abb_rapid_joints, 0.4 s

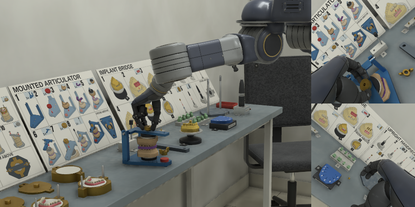R joints 98 67 -61 108 78 -86 -5, 385 -436 238, 0 0 -100, 100 9 0, 68, tips 15 5 124, 23 88 125, 6 88 125, -10 41 66, -21 40 59. L joints 62 84 -103 118 46 -61 63, 459 198 124, 0 0 -100, -100 10 0, 19, tips 16 -30 124, 24 -64 125, 6 -64 125, -10 -41 57, -22 -41 52. Torso joints 580. Base. Camera -436 1566 521, 52 -83 -19, -85 -53 -2
T_ROB_R: MoveAbsJ [98.2,67.3,-60.8,108.3,77.8,-86.2,-4.6], vmax, fine, tool0;
T_ROB_R: g_MoveTo 68.4;
T_ROB_R: Set_thumb [15.3,4.7,124.2];
T_ROB_R: Set_index [23.3,87.8,125.3];
T_ROB_R: Set_middle [6.1,88.4,125.4];
T_ROB_R: Set_ring [-9.8,40.5,65.8];
T_ROB_R: Set_little [-20.9,39.6,59.4];
T_ROB_L: MoveAbsJ [62.2,83.8,-103.1,117.8,45.5,-60.9,62.6], vmax, fine, tool0;
T_ROB_L: g_MoveTo 19.1;
T_ROB_L: Set_thumb [15.6,-29.7,123.8];
T_ROB_L: Set_index [24.3,-64.0,124.9];
T_ROB_L: Set_middle [6.0,-63.6,124.5];
T_ROB_L: Set_ring [-9.8,-40.8,57.3];
T_ROB_L: Set_little [-21.6,-40.9,52.1];
Set_torso [579.7];
Set_base [0.0,0.0,0.0];

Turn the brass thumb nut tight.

T_ROB_R: MoveAbsJ [98.3,67.1,-61.0,108.4,77.6,-86.0,-4.6], vmax, fine, tool0;
T_ROB_R: g_MoveTo 68.7;
T_ROB_R: Set_thumb [15.4,5.1,124.2];
T_ROB_R: Set_middle [6.0,88.6,125.4];
T_ROB_R: Set_little [-20.7,39.6,59.5];
T_ROB_L: MoveAbsJ [65.5,94.6,-109.9,109.8,80.2,-33.2,11.6], vmax, fine, tool0;
T_ROB_L: g_MoveTo 4.3;
T_ROB_L: Set_thumb [17.1,-48.9,117.7];
T_ROB_L: Set_index [22.6,-54.3,122.1];
T_ROB_L: Set_middle [6.0,-54.5,121.5];
T_ROB_L: Set_ring [-9.7,-42.2,56.0];
T_ROB_L: Set_little [-21.6,-41.5,50.7];
Set_torso [581.3];
Set_base [-0.1,0.0,0.0];
